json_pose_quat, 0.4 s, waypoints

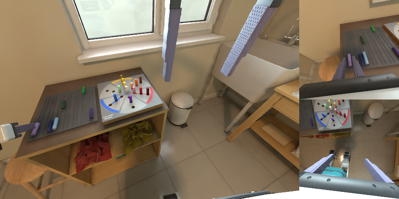R 343 -147 324, 0 0 -100, 0 -100 0, 128. L 449 440 60, 69 16 -71, 23 -97 0, 24. Base. Camera 150 -12 450, 70 -10 -71, -15 -99 0
{"right": {"position": [0.343, -0.147, 0.324], "rotation": [0.000, -1.000, 0.000, 0.000], "gripper": 0.128}, "left": {"position": [0.449, 0.440, 0.060], "rotation": [0.045, -0.918, -0.106, -0.380], "gripper": 0.024}, "base": [0.000, 0.000, 0.000]}

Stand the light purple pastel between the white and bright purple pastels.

{"right": {"position": [0.342, -0.147, 0.324]}, "left": {"position": [0.450, 0.441, 0.033], "rotation": [0.045, -0.918, -0.107, -0.379]}}
